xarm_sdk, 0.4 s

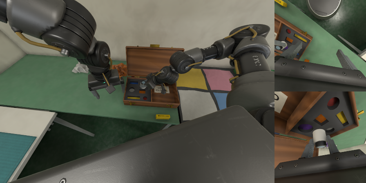R 485 -180 123, 50 40 -77, -62 78 0, 39. L 386 29 247, 0 0 -100, 0 100 0, 110. Base. Camera 119 -21 612, 54 -17 -83, -29 -96 0
right.set_servo_cartesian([485.4, -180.3, 123.5, -179.9, 39.9, -141.4])
right.set_gripper_position(298)
left.set_servo_cartesian([386.0, 28.8, 246.6, 179.9, 0.0, -180.0])
left.set_gripper_position(850)
base.move(0.0, 0.0, 0.0)

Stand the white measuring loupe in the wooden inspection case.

right.set_servo_cartesian([510.4, -108.9, 110.0, -179.8, 40.0, -141.3])
right.set_gripper_position(2)
left.set_servo_cartesian([385.8, 28.9, 246.7, 180.0, 0.0, -180.0])
